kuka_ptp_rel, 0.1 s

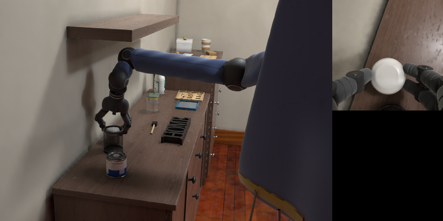R joints 67 5 -63 57 -79 -52 -113, 1022 58 62, 39 -9 -92, -51 -85 -13, 50, tips 0 -37 176, 15 35 178, -15 36 177. Torso joints 761. Camera -324 714 628, 78 -54 -31, -56 -83 4

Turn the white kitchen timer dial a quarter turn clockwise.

PTP_REL {A1 0.00, A2 0.04, A3 0.03, A4 0.17, A5 -0.15, A6 -0.06, A7 0.19}
GRIP(36.7)
SET_thumb({thumb_x 0.0, thumb_y -9.1, thumb_z 2.1})
SET_index({index_x 0.0, index_y 6.9, index_z 1.5})
SET_middle({middle_x 0.0, middle_y 7.0, middle_z 1.1})
